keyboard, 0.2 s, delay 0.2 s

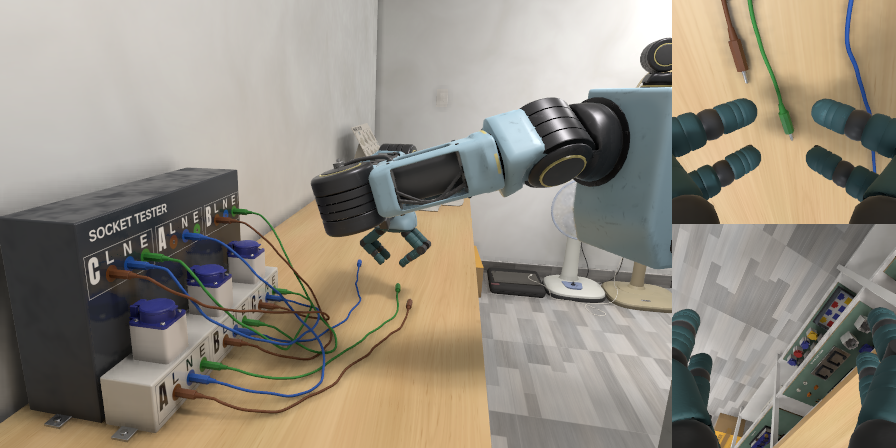R 670 140 1054, 0 100 0, -96 0 -28, 112, tips 19 -66 131, 19 66 131, -19 66 131, -19 -66 131. L 124 346 958, 0 100 -3, -91 2 40, 31, tips 19 24 109, 19 -23 109, -19 -23 109, -19 23 109. Base. Camera 416, 0 26 97, 100 0 0

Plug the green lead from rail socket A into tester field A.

L> w1
